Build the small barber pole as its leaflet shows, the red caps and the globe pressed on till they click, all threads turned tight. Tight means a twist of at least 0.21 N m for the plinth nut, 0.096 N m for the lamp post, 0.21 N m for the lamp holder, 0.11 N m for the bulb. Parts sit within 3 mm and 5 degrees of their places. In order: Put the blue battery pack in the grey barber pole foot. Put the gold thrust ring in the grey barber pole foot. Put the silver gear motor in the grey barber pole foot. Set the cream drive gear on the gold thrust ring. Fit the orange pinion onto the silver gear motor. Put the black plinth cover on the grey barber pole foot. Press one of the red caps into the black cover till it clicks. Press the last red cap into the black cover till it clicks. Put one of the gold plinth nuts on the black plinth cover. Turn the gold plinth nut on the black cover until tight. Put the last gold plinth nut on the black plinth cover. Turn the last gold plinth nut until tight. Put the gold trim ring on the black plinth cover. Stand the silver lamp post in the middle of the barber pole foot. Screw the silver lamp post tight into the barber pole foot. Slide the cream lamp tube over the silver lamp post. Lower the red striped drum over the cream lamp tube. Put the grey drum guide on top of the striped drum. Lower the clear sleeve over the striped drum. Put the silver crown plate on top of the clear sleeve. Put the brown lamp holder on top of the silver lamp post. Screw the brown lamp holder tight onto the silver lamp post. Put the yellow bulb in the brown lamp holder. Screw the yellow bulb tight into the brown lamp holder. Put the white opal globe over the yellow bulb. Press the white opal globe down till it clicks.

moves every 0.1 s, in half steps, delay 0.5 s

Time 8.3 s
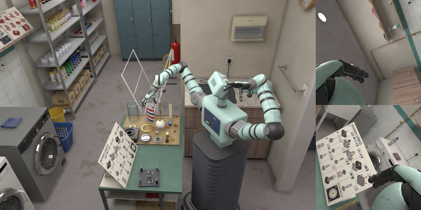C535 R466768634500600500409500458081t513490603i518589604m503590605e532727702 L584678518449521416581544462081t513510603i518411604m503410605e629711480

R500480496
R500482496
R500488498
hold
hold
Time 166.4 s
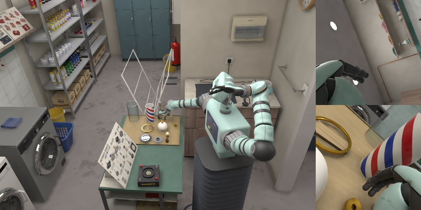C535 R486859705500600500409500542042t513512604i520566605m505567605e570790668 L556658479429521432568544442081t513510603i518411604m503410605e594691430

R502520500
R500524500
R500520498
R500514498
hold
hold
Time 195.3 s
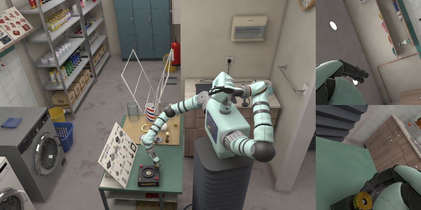C535 R475852559500600502545502411023t512521604i520557605m506556605e505780629 L556658478429521432568544442081t513510603i518411604m503410605e594691430

R504498499498602502500
R504496499501604504500
R502496498501604504500
R502498498501604504500
R502498498500604502500
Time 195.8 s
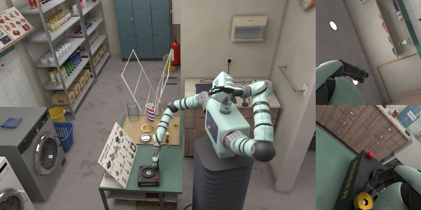C535 R475852559501600501457502410023t511521604i520557605m505557605e513783642 L556658478429521432569544442081t513510603i518411604m503410605e594691430

R502498498502604502500e558558379
R502498498502604502500e546536371
R502498498502598502500
R502498498502562502500
R502498498502524500500
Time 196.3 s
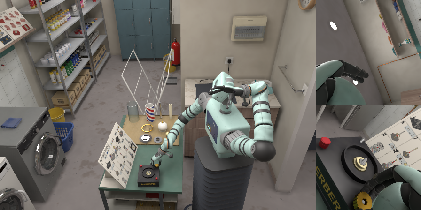C535 R475852559501600499401501484023t512521605i520557605m505556606e532806630 L556658479429521432568544442081t513510603i518411604m503410605e594691430

R502498500502506500500
hold
Rt504513496i499493498m500493497
Rt501505499i500497499m500497499
R500498500t499500500i500501500m500501500
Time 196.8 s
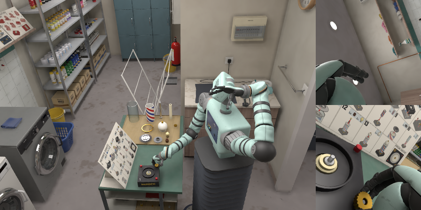C535 R475852559500600499423500564023t512522605i520557605m505557606e543815600 L556658478429521432568544442081t513510603i518411604m503410605e594691430

Rt499499500i500501500m500501500
Rt500498500i500502500m500502500
R500498500t500498500i500502500m500502500
Rt500496500i500503500m500503500
Rt500497500m500503500
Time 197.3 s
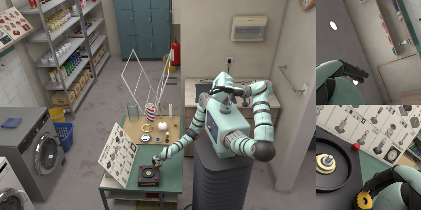C535 R475852559500600500424500566023t513522605i520558605m505557606e544815598 L556658478429521432568544442081t513510603i518411604m503410605e594691430

Ri499500500
Ri500499500m500501500
Rt501500500m500499500
R500496502500496500500
R500496502500488500500
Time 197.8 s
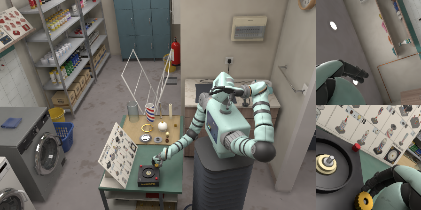C535 R475852559500600500424500566031t512518605i520562605m505561606e543815598 L556658478429521432568544442081t513510603i518411604m503410605e594691430

R498498502500456500500e479496566
R498498502498420500500
R501498504498400498500
R501498504500396498500e440444630
R501498504500396498500
R500498502498396498500
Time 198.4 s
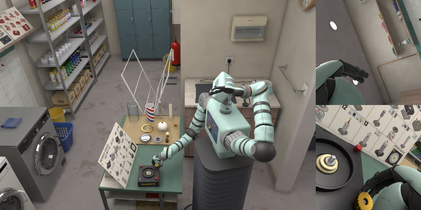C535 R475852558500600500419500559032t513517605i520561605m505561606e543815600 L556659478429521432568544442081t513510603i518411604m503410605e594691430

R502496500497396497500
R502496500497396497500e427402552
R500496502497396497500
R501496504497398497500
R497494505498408498500
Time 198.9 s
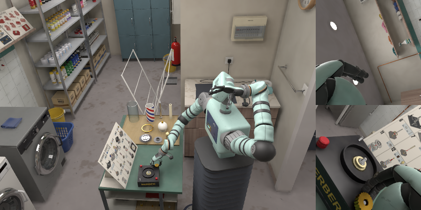C535 R475853559499600502405500470032t513517605i520561605m505561606e529805631 L556658479429521432568544442081t513510603i518411604m503410605e594691430

R491494504500418500500
R494494501500418498500
R502492498497408497500
R503494497498400498500
R502496498500396500500
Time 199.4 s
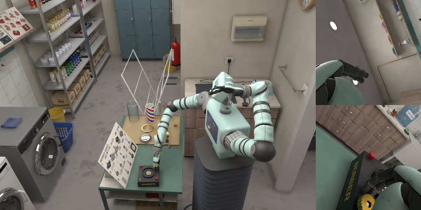C535 R476853559500600501471501404032t513517605i520561605m505561606e510779641 L556658478429521432568544442081t513510603i518411604m503410605e594691430

R502496500500412500500e476498419
R502494500500454498500
R502496500502486500500
R502498502
hold
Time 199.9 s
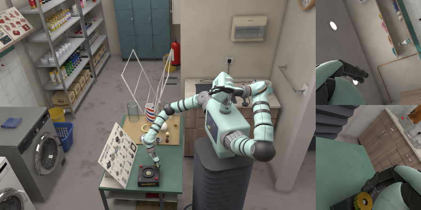C535 R475853559499600500554500416032t513517605i520561605m505561606e503778629 L556658479429521432569544442081t513510603i518411604m503410605e594691430

Rt500505500i500495500m500494500
Rt500506500
R502498502500502500500i500494500m500494500
R502496502500504500500t500502499i500499499m500498499
R502496502500506500500t501508498i499496499m500496498
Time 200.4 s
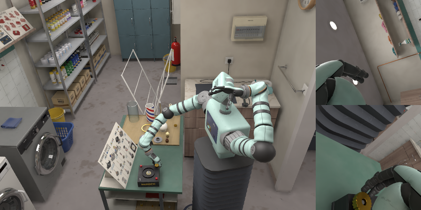C535 R475852559500600500577500436032t513517605i520561605m505561606e500777618 L556658478429521432568544442081t513510603i518411604m503410605e594691430

R502498502500510500500t501515496i499494498m500493497
R500496502500526500500t502518495i499492498m500492497
R500496502500562500500
R502498502500590502500i499492498m499492497
R502498502500600502500e518480574
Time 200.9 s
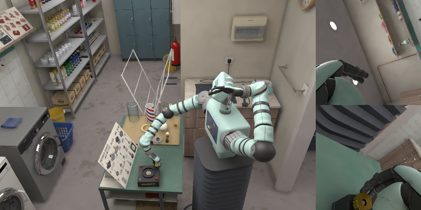C535 R475852559500600500576500434025t512519605i520558605m505557606e500777619 L556659478429521432569544442081t513510603i518411604m503410605e594691430

R503498503498596500500
R501498504498586500500
R504496501498576500500e505486525
R506498499498576500500
R506498499498584500500
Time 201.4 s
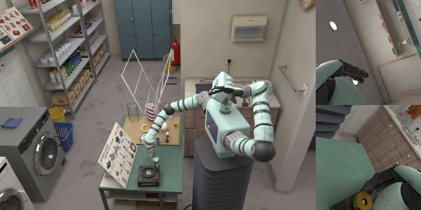C535 R475852559500600502532502405023t512521604i521557605m505556605e503777630 L556658478429521432568544442081t513510603i518411604m503410605e594691430

R504496499498592502500
R502496500500600502500
R502496500500602502500t505516496
R502498500501604504500
R502496500501604504500
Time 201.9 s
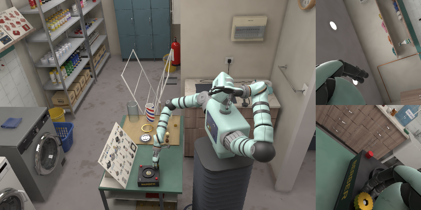C535 R475853559501600501456501410023t511521604i520556605m504556605e507774640 L555659478429521432569544442081t513510603i518411604m503410605e594691430

R502496500502602502500
R502498498502602502500
R502496498502602502500e554546370
R502496500502586502500
R502498500504548501500
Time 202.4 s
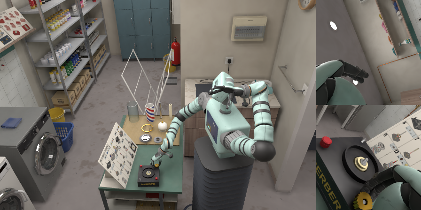C535 R475852559501600499401501483023t512521604i520557605m505556605e524799635 L556658478429521432569544442081t513510603i518411604m503410605e594691430

hold
hold
hold
Rt502510498i499495499m500495499
Rt500502500i500499500m500499500
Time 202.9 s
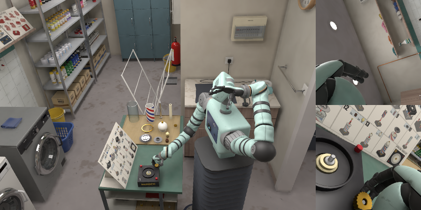C535 R475852559500600499423501563023t512521604i520557605m504556605e539814605 L556658478429521432569544442081t513510603i518411604m503410605e594691430

Rt500499500i500501500m500501500
Rt500499500i500501500m500501500
Rt500498500i500502500m500502500
Rt500497500i500502500m500502500
Ri500503500m500503500
